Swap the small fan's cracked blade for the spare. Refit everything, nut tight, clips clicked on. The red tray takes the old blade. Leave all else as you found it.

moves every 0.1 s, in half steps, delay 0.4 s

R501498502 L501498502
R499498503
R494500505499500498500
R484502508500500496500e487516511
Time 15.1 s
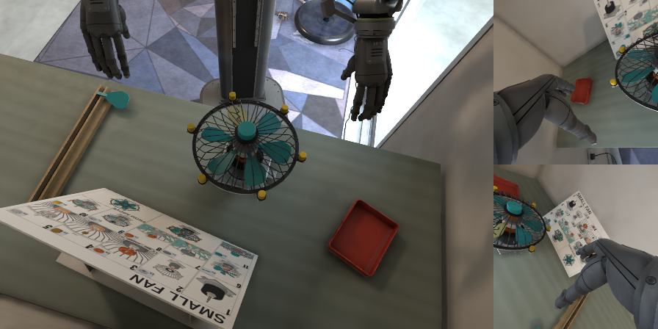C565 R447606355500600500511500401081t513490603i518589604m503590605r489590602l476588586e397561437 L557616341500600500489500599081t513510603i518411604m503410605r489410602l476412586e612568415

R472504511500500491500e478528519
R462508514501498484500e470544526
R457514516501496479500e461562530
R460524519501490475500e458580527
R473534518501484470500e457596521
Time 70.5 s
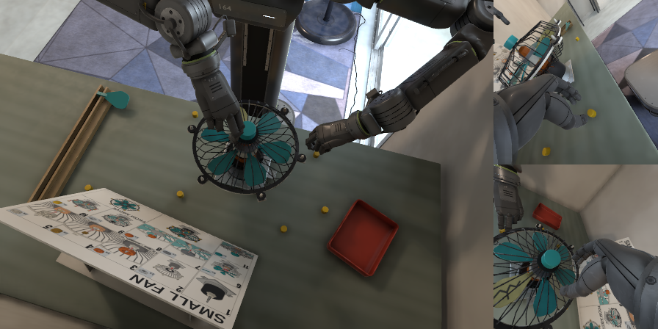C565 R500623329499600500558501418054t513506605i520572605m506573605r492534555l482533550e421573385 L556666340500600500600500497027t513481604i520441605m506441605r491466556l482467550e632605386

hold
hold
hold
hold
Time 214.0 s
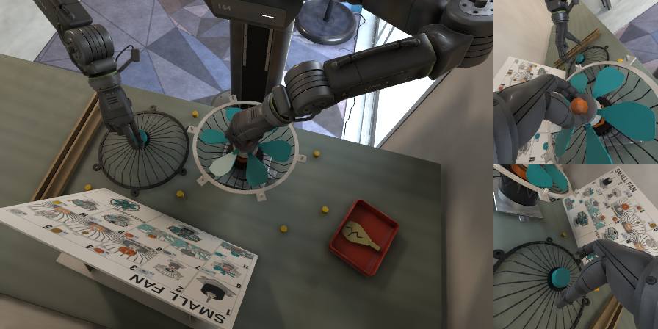C565 R439655344500600500536500407081t513489603i520588605m506590605r492534555l482533550e386593424 L507640331502600500598498521030t511481604i520438605m504438606r492466548l482465543e599582354

L496496502495344504500r500501505l500501504e371424485
L496496502496342502500t501496500i500503500m501504499r500500506l500500506e329382509
L498496501497342499500i500505500m501506499l500500505e300358546
L503494501496356497500t500496500m501505500e314384556
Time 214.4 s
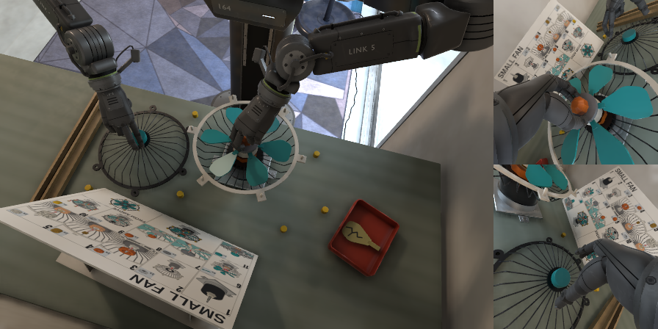C565 R439655343500600500536500407081t513489603i520588605m506590605r492534555l482533550e386592424 L507640331501600502555498584035t512484604i520437605m504436606r492466549l482467544e593576353

L504494500496402497500t500496500i500499500m500499500r500500501
L505494502496464497500t500496500i500498500m500499500
L504498500499542498500t501496499i500503499m500503499
L504500500500602500500t501490498i500507499m500507499r500500498l500500498
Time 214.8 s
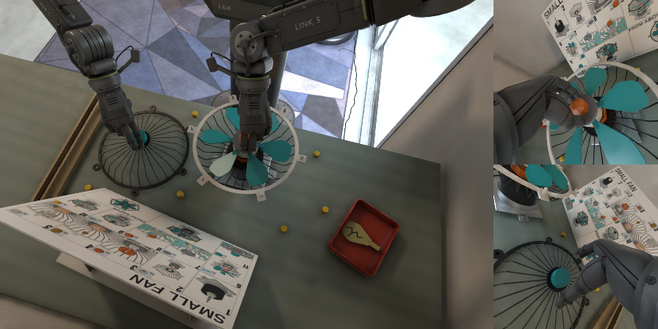C565 R438655343500600500536500407081t513489603i520588605m506590605r492534555l482533550e386593424 L506640331499600501471499596027t513480604i520441605m505440605r492466555l482467550e565557357

L503500501500638500500t502484495i499510498m500509497l501500498e645550479
L504498503500652500500t501483495r500500497e668580476
L504498503498658501500t501482495i499509498m500508497l501500498e666596484
L504498503498656501500r500500498e641598494
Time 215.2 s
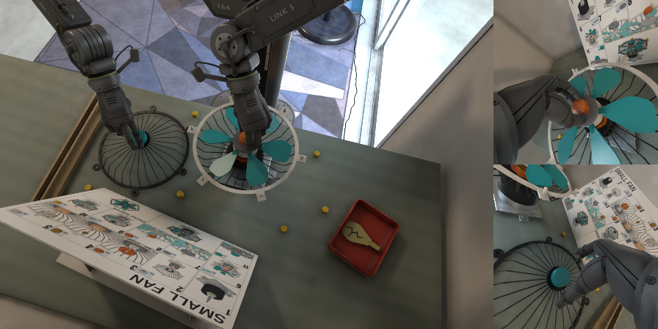C565 R438655344500600500536500407081t513489603i520588605m506590605r492534555l482533550e386592423 L506640330500600500474500597025t513480604i520442605m505442605r492466555l482467550e564554359

L504498503498646501500r500500498l500500498
L501498502497636504500t500484495r500500498l500500498e573586494
L501498502497632504500e547600482
L503498501500634504500m499510497r500500498l500500498
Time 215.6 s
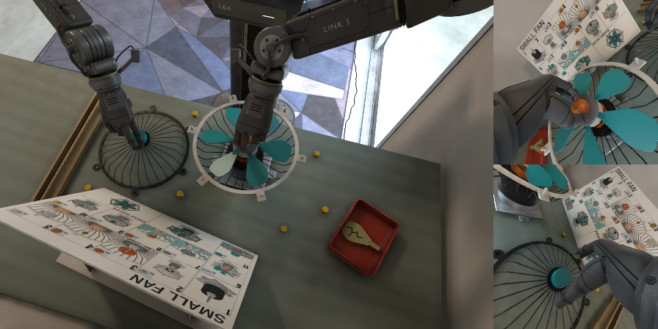C565 R439655343500600500536500407081t513489603i520588605m506590605r492534555l482533550e386593424 L506640331501600501557498582023t513478604i520442605m505442605r492466552l483467547e589567356

L503498501501638502500
L501498502502646504500
L502498504502630504500t501491498i499506499m500505499e440558458
L502498504503588505500t500499500i500501500m501500500r500500501l500500501
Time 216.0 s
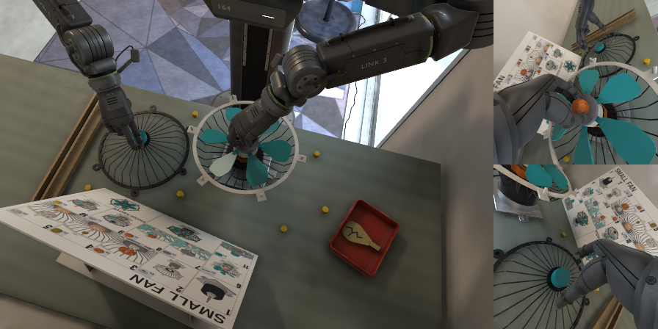C565 R439655343500600500536500407081t513489603i520588605m506590605r492534555l482533550e386593424 L506640330502600499598498519023t512477604i520442605m505442605r492467550l482467545e599582354

L502498504501520502500t500501500i500499500m501499500
L502498504500444500500t500501500i500498500m500498500e528478517
L504498503499392498500t500501500i500498500m500498500
L502498504498368501500t500502500i500497500m500497500
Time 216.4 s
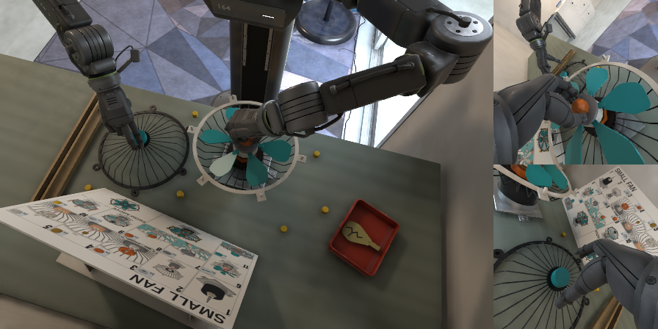C565 R438655343500600500536500407081t513489603i520588605m506590605r492534555l482533550e386592424 L506640330501600499589499454023t513478604i520442605m505442605r492467549l482467544e594591349

L502496504499366503500t500503500i500497500m500497500e530422539
L500496504500368504500m500497500e507430528
L500496504500370504500i500499500e491460509
L497498504500364504500t500502500m500501500r500500502l500500501
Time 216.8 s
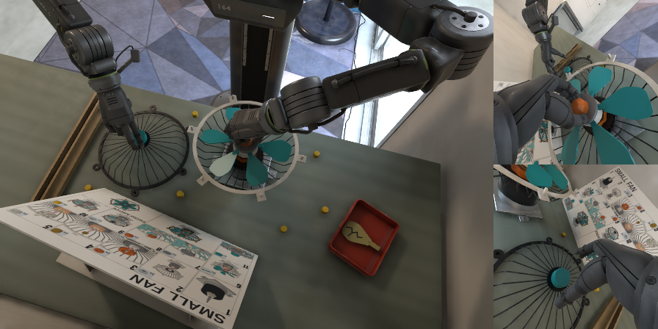C565 R439655344500600500536500407081t513489603i520588605m506590605r492534555l482533550e386592424 L507640330502600499600498491029t513480604i520439606m505438605r492467550l482467545e598587352

L498496501497356504500m500501500r500500503
L497496499497348504500l500500501e396446477
L496496500496344502500t500499500i499501500m500501500r500500503l501500504e352404493
L498496501496342500500t500495500i499506500m500505500r500499503e316370524
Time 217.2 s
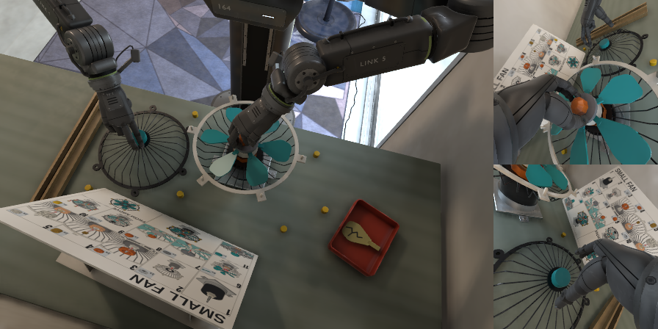C565 R439655344500600500536500407081t513489603i520588605m506590605r492534555l482533550e386593424 L507640331502600501585498553034t512483604i520437605m505436605r492467550l482467545e599579355

L500496500496342497500e297366554
L504494500496372497500t500495500i500506500m500505500l500500501e335404553
L504494500496420497500t500496500i500500499m500500499
L505496502497462499500t501497499i500503499m500502499
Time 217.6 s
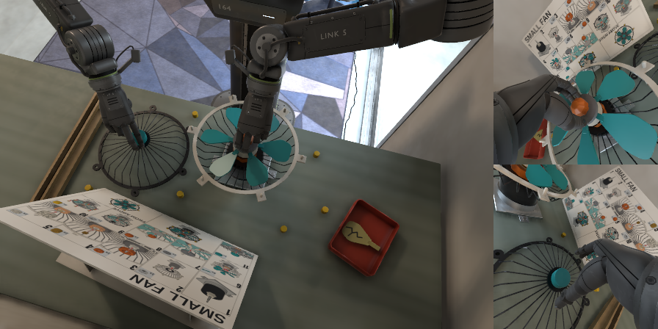C565 R439655343500600500536500407081t513489603i520588605m506590605r492534555l482533550e386593424 L506641331499600502505498600032t512482604i520438606m505438605r492467554l482467549e578566353

Lt502490497i499506498m500505498r500500499l500500499
L503498501t503487497i499507499m500507499r500500497l500500498
Lt502492498i499504499m500503499
L501498502500512500500t502489497i499505499m500503499l501500498
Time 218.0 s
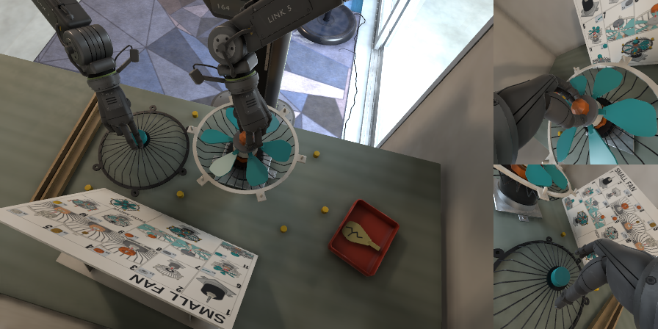C565 R438655344500600500536500407081t513489603i520588605m506590605r492534555l482533550e386592424 L506640331500600500452500588026t511480605i520441605m505441605r492466555l482467550e559554359

L503498501500556500500t502487497i499506499m500504499r500500498l501500498
L503498501500602500500r500500498
L503498501500638500500t502486497i500507499r500500498l500500498e644550477
L501498502500652500500t502484496i500507498m500505498r500500498l500500498e669580474
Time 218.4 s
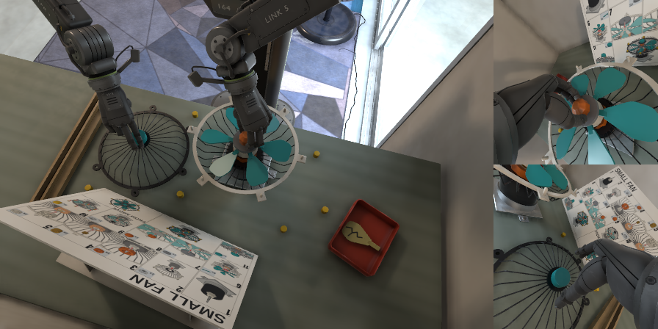C565 R439655343500600500536500407081t513489603i520588605m506590605r492534555l482533550e386592423 L506640331500600500449500586024t512480604i520442605m505443605r492466553l482467548e557553360

L501498502500656500500t502483495i499509497m500506497r500500498e668598481
L501498502498654501500m500507497r500500498l500499498e643600493
L502498504498646501500
L502498504497636504500r499499498e573580496
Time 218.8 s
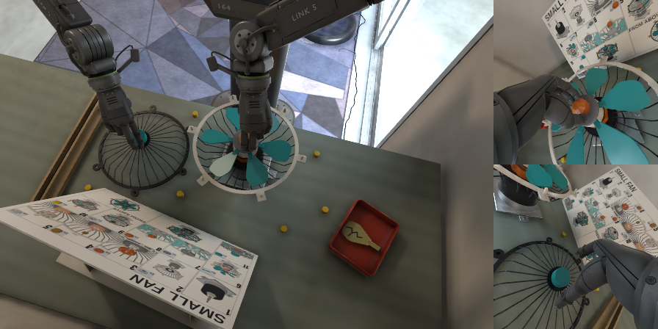C565 R439655344500600500536500407081t513489603i520588605m506590605r492534555l482533550e386592424 L506640331500600501503499600023t512479604i520442606m505443605r492466551l483467546e569555359

L501496502497632504500e548594484
L501498502499632503500
L501498502501638502500
L500498504501646502500
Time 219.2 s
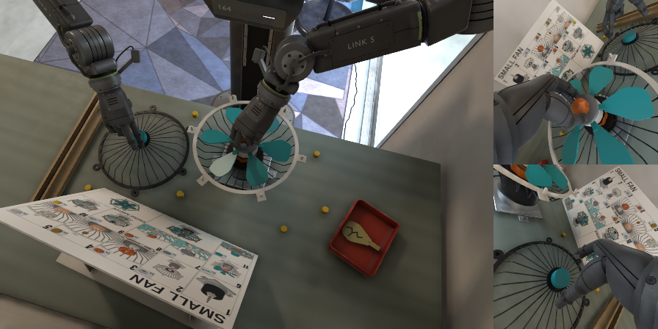C565 R439655343500600500536500407081t513489603i520588605m506590605r492534555l482533550e386593424 L507640330502600501578498562023t512478604i520442605m505443604r492466548l482466544e593570356

L501496506502636504500t501491498i499507499m500505499r500499500
L501496506502592504500t500499500i500501500m500501500r500499500
L501496506499528503500t500501500i500499500m500499500r500501500e482508491
L503498505498452501500t500501500i500498500m500498500r500501500
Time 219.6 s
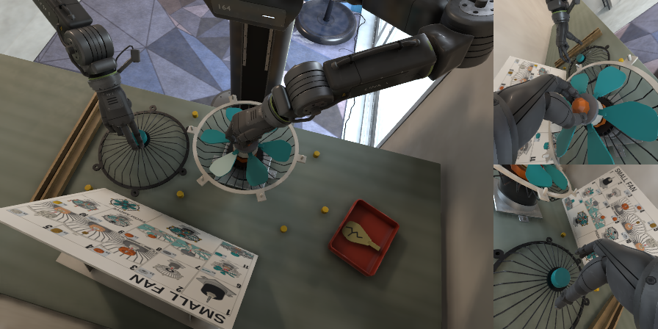C565 R439655343500600500536500407081t513489603i520588605m506590605r492534555l482533550e386592424 L507640330502600500598498482023t513477604i520441605m505443604r491465547l482466543e597589351

L504498505497396499500t500501500i500497500m500497500e552454535
L502498504500370500500t501502500i500497500m500497500
L501498502499366503500
L499498503500368504500i500499500
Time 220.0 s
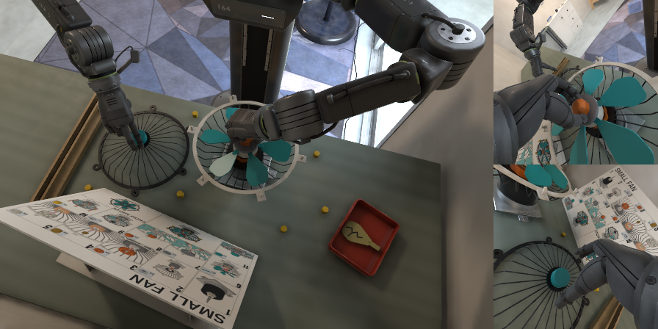C565 R439655343500600500536500407081t513489603i520588605m506590605r492534555l482533550e386593424 L506640330501600500589499454027t512480604i520440605m505441605r492466548l482466543e593592348

L500496504498370505500t500502500e493454512
L498496505497366504500r500500502l500501502
L499496503497356504500t500502500m500499500r500499504l500501504
L497496499497348504500i500501500e401454474
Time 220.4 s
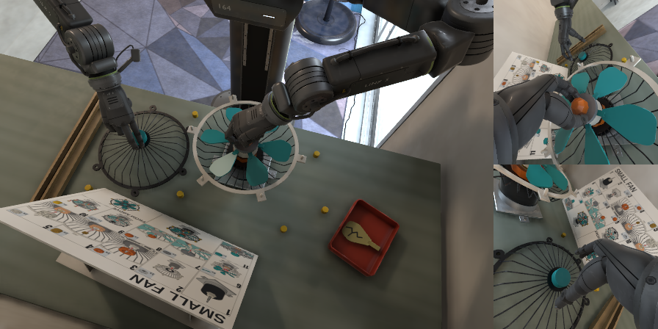C565 R439655344500600500536500407081t513489603i520588605m506590605r492534555l482533550e386592424 L507640330502600500596498527031t513482604i520437605m505438605r492466548l482466543e599581354

L497496499497344504500t500501500r500500503l500500503e358410491
L498496501496344500500t500495500i500505500m501504500r500501504l500500503e321374520
L501496502496342497500t500495500r500501504e298362551
L503494501496368497500i500505500m500504500e329400556
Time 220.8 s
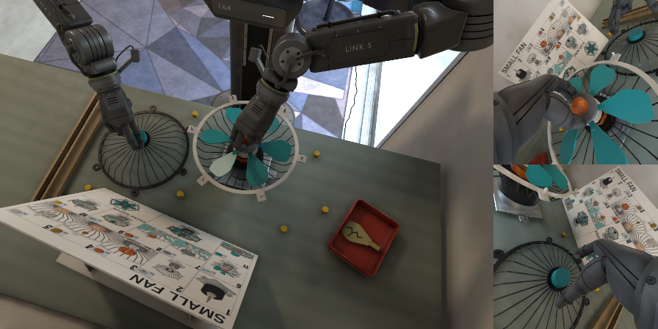C565 R439655343500600500536500407081t513489603i520588605m506590605r492534555l482533550e386592424 L507640331501600502548498587034t513484604i520437605m505437605r492465551l482467547e591576353

L504492500496416497500t500496500i500501500m500505500
L504494500497488499500t500498500i500502500m500501500
L506498499499562498500t501491498i499505499m500504499r500500498l501500499
L505500502500616500500t501485496i499508498m500507497l501500498e610524485
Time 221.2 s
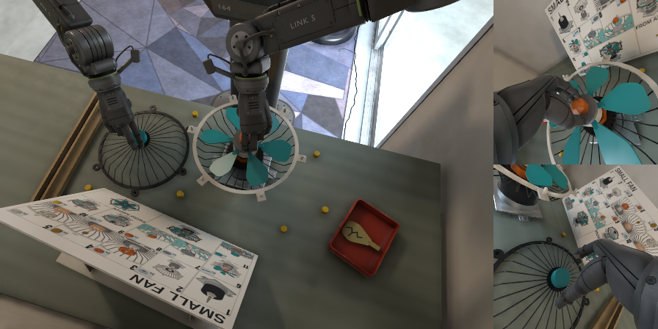C565 R438655343500600500536500407081t513489603i520588605m506590605r492534555l482533550e386592424 L506640331499600501465499594027t513480604i520441605m505441605r492466555l482467549e563556357

L504500505500644500500t500482494r500500497e653564473
L504498503500654500500t499481494i499508498m500508497l501500498e670588476
L504498503498658501500i499509498r500500498l500500498e660598487
L505498502498654501500t499483495r500500498e632592498
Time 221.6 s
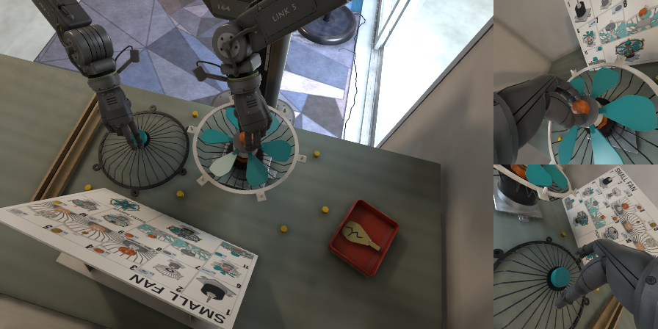C565 R438655344500600500536500407081t513489603i520588605m506590605r492534555l482533550e386592424 L506640330500600500480500598024t515479605i520443605m505443605r492466554l482467549e565554359

L503498501497644504500r500500498l500500498
L503498501497634504500e567590492
L502498499500632504500t499484495i499510497m499510497r500500498l500499498
L502498499500634504500
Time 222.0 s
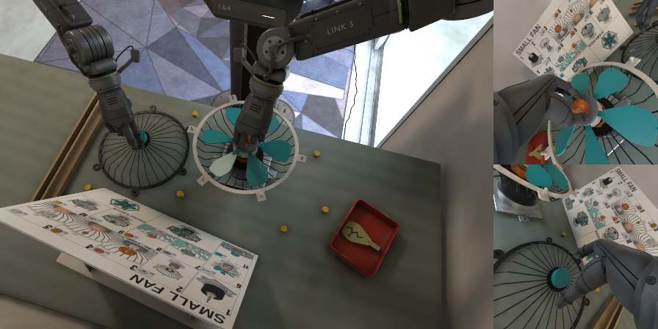C565 R439655343500600500536500407081t513489603i520588605m506590605r492534555l482533550e386592424 L506640331502600501562498578022t514477604i520442605m506442605r492466552l482467546e591568356

L502498499502640504500
L503498501502646504500t500484495r500499498l500499499
L501496502502620504500
L501496502502574504500
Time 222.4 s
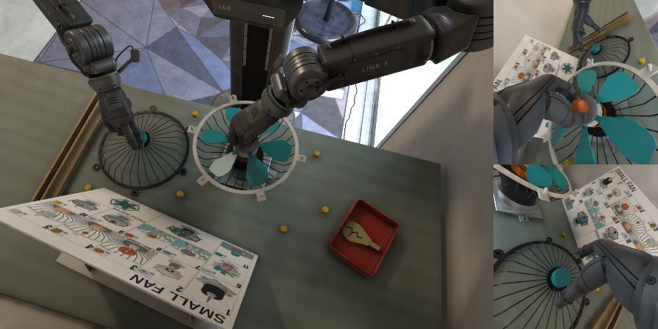C565 R439655344500600500536500407081t513489603i520588605m506590605r492534555l482533550e386592424 L506640331502600500599498514022t513477604i520443605m505442605r492466550l482466544e599582354

hold
hold
L502496504500502500500r500499499
hold
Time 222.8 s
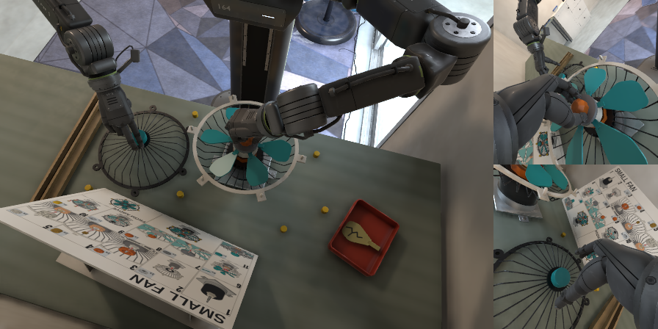C565 R439655343500600500536500407081t513489603i520588605m506590605r492534555l482533550e386592424 L507640330500600500585500448022t513477604i520443605m505442605r492465548l482465543e592593348

Lt500489497i499506499m500506498
Lt500497500i500501500m500501500r500501500
L501498502500484500500t500501500i500499500m500499500r500501501
L501498502500440500500t500501500i500498500m500498500e534476519
L503498501500396500500t500501500i500498500m500498500
L504498503498370501500t500502500i500497500m500497500
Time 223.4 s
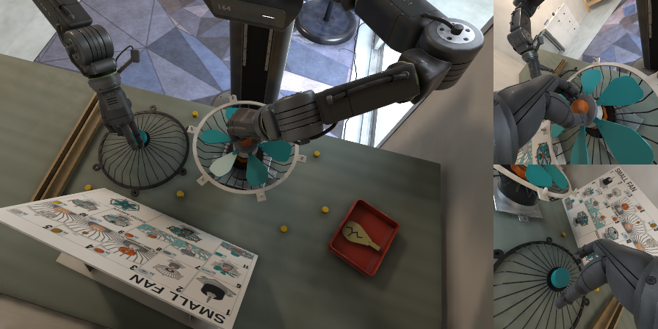C565 R439655343500600500536500407081t513489603i520588605m506590605r492534555l482533550e386592424 L507640330500600500583500444023t513478604i520443605m505442605r492465547l482465543e591593347

L502498504499366503500t500503500i500497500m500497500e533424540
L500498504499368503500i500497500e509426529
L500496504500370504500i500499500m500499500e493456512
L497496504500366504500t500502500r500500502l500500501
